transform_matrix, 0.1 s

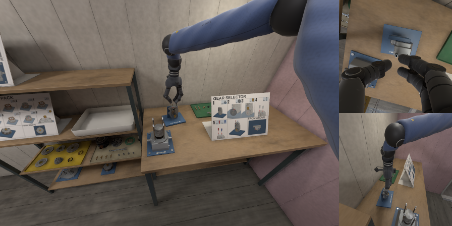R 803 181 1030, -1 1 -100, 65 -76 -1, 12, tips 0 -19 176, 15 15 177, -15 15 177. Base. Camera 139 22 1452, 76 21 -62, 27 -96 0
matrix: 0.761 0.649 -0.005 0.803 0.649 -0.761 0.010 0.181 0.002 -0.011 -1.000 1.030; gripper: 0.012; thumb: 0.000 -0.019 0.176; index: 0.015 0.015 0.177; middle: -0.015 0.015 0.177
base: 0.000 0.000 0.000

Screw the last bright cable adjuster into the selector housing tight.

matrix: 0.772 0.635 -0.006 0.802 0.635 -0.772 0.011 0.171 0.002 -0.012 -1.000 1.030; gripper: 0.013; index: 0.015 0.017 0.178; middle: -0.015 0.017 0.178
base: 0.004 -0.002 0.011
